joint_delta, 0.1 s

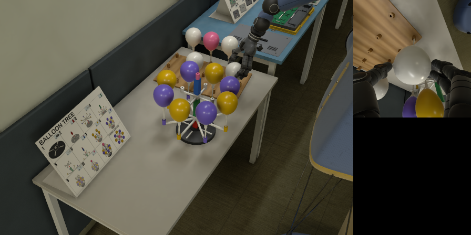R joints 73 88 -97 115 -44 -3 -17, 603 -544 945, 33 27 -90, -63 78 0, 97, tips 0 -61 176, 15 59 178, -15 57 178. Torso joints 843. Base. Camera 218 1142 2138, 29 -69 -67, -92 -39 -1

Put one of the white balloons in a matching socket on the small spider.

R493498497496511497496493t500503500i500495500m500495500
